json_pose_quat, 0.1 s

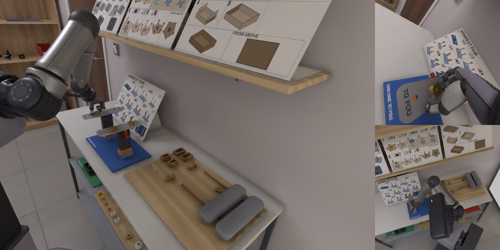R 485 -87 171, 0 0 -100, 99 -17 0, 19, tips 14 18 90, 14 61 92, 6 37 61, -8 34 54. Base. Camera -430 -633 655, 88 9 -47, 13 -99 5
{"arm": {"position": [0.485, -0.087, 0.171], "rotation": [0.001, -0.764, -0.645, -0.001], "gripper": 0.019, "thumb": [0.014, 0.018, 0.090], "index": [0.014, 0.061, 0.092], "middle": [0.006, 0.037, 0.061], "ring": [-0.008, 0.034, 0.054]}, "base": [0.000, 0.000, 0.000]}

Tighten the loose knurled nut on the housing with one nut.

{"arm": {"position": [0.485, -0.087, 0.170], "rotation": [0.001, -0.501, -0.865, -0.001], "thumb": [0.013, 0.018, 0.091], "index": [0.014, 0.060, 0.092], "ring": [-0.008, 0.034, 0.055]}}
